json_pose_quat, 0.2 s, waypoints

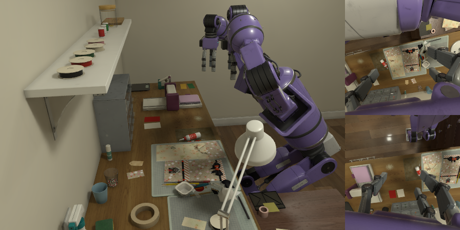R 356 -282 394, 0 2 -100, 34 94 2, 86. L 329 109 474, -2 0 -100, 0 100 0, 128. Camera 681 1264 869, -6 -89 -45, -100 8 -3
{"right": {"position": [0.356, -0.282, 0.394], "rotation": [0.001, -0.173, -0.985, -0.010], "gripper": 0.086}, "left": {"position": [0.329, 0.109, 0.474], "rotation": [0.010, 0.000, -1.000, 0.001], "gripper": 0.128}}

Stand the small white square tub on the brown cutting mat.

{"right": {"position": [0.355, -0.294, 0.380], "rotation": [0.005, -0.199, -0.980, -0.009]}, "left": {"position": [0.329, 0.109, 0.473]}}
